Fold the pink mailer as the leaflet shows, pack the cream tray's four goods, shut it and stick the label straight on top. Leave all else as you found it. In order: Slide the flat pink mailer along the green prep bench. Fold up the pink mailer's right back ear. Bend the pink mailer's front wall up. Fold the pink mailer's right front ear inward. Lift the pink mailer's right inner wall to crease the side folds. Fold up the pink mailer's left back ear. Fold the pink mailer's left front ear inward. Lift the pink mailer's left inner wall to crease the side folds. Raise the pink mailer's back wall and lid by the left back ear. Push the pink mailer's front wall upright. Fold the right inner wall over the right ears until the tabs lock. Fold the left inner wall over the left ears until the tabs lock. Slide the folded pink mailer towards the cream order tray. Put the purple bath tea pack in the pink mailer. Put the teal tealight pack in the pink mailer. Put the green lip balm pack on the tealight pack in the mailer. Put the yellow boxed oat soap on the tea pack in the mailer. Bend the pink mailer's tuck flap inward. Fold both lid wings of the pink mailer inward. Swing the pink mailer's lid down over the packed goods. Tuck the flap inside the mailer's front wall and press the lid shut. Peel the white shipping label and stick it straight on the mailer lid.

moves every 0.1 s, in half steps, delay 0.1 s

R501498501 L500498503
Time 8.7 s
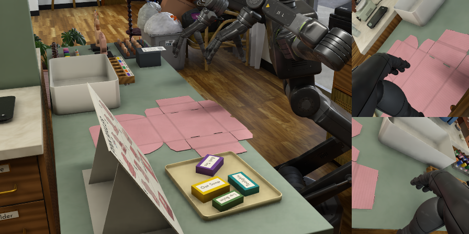C522 R512611689500600500400500506096t515488623i521606624m504606625r487607622l472604602e535558767 L542598622500600500600500494096t515512623i521394624m504394625r487393622l472396602e614576563

B497503504
B489510514
B479519528
B469527541
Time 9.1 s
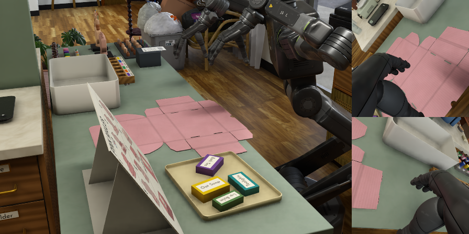C522 R514612684501600500400501503096t515488623i521606624m504606625r487607622l472604602e536558763 L546599618501600500600499497096t515512623i521394624m504394625r487393622l472396602e618576561

B461533550
L507498496 B456536555
B454537557
B455537557
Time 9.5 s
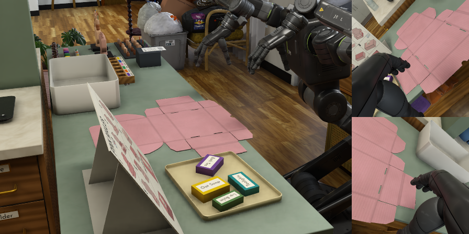C522 R536611650500600500401500487096t515488623i521606624m504606625r487607622l472604602e543557736 L578598590500600500599500512096t515512623i521394624m504394625r487393622l472396602e654576548

B460534552
B466528544
B475521532
B486512518
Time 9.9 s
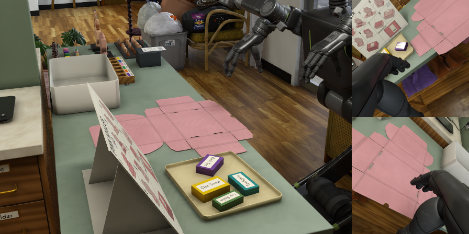C522 R561611624500600501404500473096t515488623i521606624m504606625r487607622l472604602e555558708 L611599571500600500596500527096t515512623i521394624m504394625r487393622l472396602e694576539

hold
hold
hold
hold
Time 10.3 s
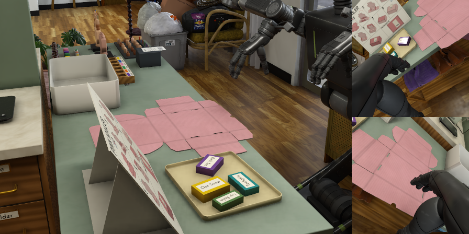C522 R562612622501600500404501471096t515488623i521606624m504606625r487607622l472604602e558558704 L614599570500600500596500529096t515512623i521394624m504394625r487393622l472396602e702576538

hold
hold
hold
hold
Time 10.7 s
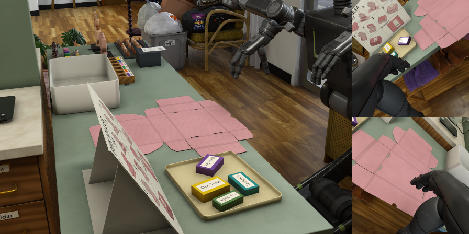C522 R564611621500600500404500471096t515488623i521606624m504606625r487607622l472604602e558558703 L615598569500600500596500529096t515512623i521394624m504394625r487393622l472396602e703576539

hold
hold
Li501500500m501500500r500516501l500505502
Li502500500r500543492l502529507
